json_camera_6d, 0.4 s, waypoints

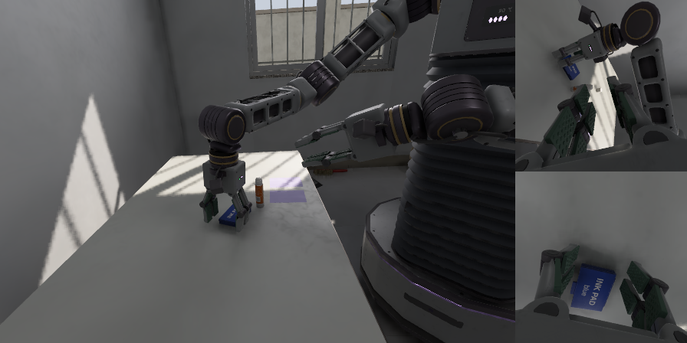R -77 112 587, -2 90 43, -92 -18 34, 74. L 110 -45 491, -75 19 63, -37 -91 -16, 30. Camera 358, -5 -92 -39
{"right": {"position": [-0.077, 0.112, 0.587], "rotation": [-0.381, 0.388, -0.839, -0.924, -0.182, 0.336], "gripper": 0.074}, "left": {"position": [0.110, -0.045, 0.491], "rotation": [-0.545, 0.356, -0.759, -0.369, -0.915, -0.163], "gripper": 0.030}}

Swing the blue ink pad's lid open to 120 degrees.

{"right": {"position": [-0.076, 0.122, 0.591], "rotation": [-0.381, 0.386, -0.840, -0.924, -0.183, 0.336], "gripper": 0.074}, "left": {"position": [0.110, -0.045, 0.491], "rotation": [-0.545, 0.356, -0.759, -0.369, -0.915, -0.164], "gripper": 0.030}}
